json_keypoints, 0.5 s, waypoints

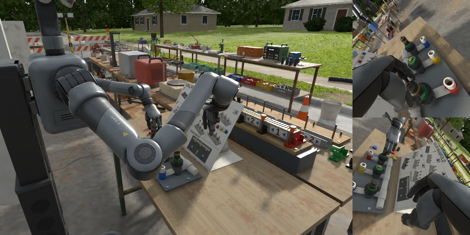R 524 -299 277, -1 0 -100, 42 91 0, 37, tips 16 20 123, 26 74 124, 6 74 125, -13 40 66. L 452 83 138, 1 1 -100, -14 99 1, 38, tips 17 -20 124, 26 -74 125, 6 -74 124, -13 -41 66. Base. Camera -14 -903 665, 49 78 -39, 85 -53 0
{"right": {"points": [524.5, -299.1, 396.7, 511.7, -324.8, 276.7, 536.0, -272.8, 276.7], "thumb": [16.4, 19.9, 123.4], "index": [26.0, 73.6, 124.3], "middle": [5.6, 74.0, 124.8], "ring": [-13.1, 40.3, 66.4]}, "left": {"points": [450.6, 81.6, 257.9, 447.4, 111.2, 138.1, 455.6, 54.0, 137.7], "thumb": [17.0, -19.9, 123.5], "index": [26.0, -74.4, 124.9], "middle": [5.6, -74.1, 124.5], "ring": [-13.2, -40.6, 66.0]}, "base": [0.0, 0.0, 0.000]}

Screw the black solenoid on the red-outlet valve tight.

{"right": {"points": [524.2, -299.3, 396.0, 511.6, -324.9, 276.0, 535.7, -273.3, 276.0], "thumb": [15.6, 19.8, 123.3], "index": [26.0, 74.0, 125.1], "middle": [5.6, 73.9, 124.8], "ring": [-13.2, 40.6, 66.4]}, "left": {"points": [450.5, 75.7, 257.6, 424.3, 85.8, 137.5, 478.4, 66.2, 137.8], "thumb": [17.2, -20.2, 123.1], "index": [25.9, -74.3, 124.9], "middle": [5.6, -74.3, 124.7], "ring": [-13.2, -40.6, 66.2]}, "base": [0.0, 0.0, -0.001]}
